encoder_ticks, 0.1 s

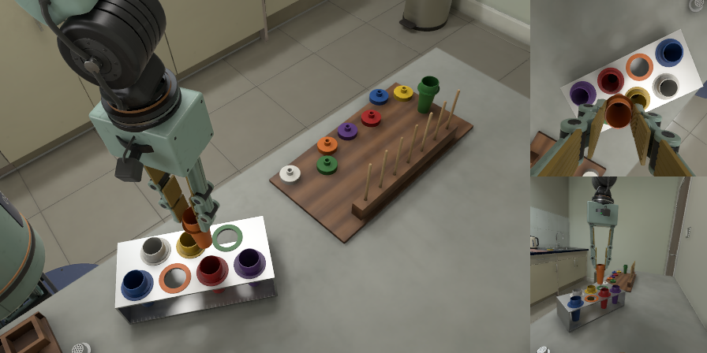R joints 57 26 129 2 25 -79, 348 -474 1025, 2 0 -100, -34 94 -1, 37. Torso joints 173. Base. Camera 174 -884 1633, 39 48 -79, 70 -71 -9
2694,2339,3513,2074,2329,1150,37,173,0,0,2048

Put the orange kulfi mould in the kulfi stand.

2733,2332,3554,2052,2306,1131,34,173,0,0,2048
